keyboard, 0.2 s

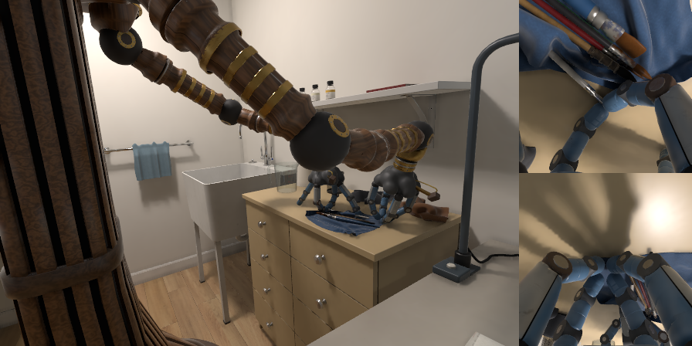R 388 325 821, -17 94 30, -94 -24 23, 11, tips 0 -15 179, 15 0 179, 0 16 179, -16 0 179. L 237 341 964, 1 100 -1, -73 0 -68, 0, tips 0 9 163, 130 0 169, 0 -9 162, -135 0 167. Base. Camera 494, -1 18 98, 100 7 0

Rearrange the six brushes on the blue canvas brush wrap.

R> z6 L> a1 r7 index -2 0 1
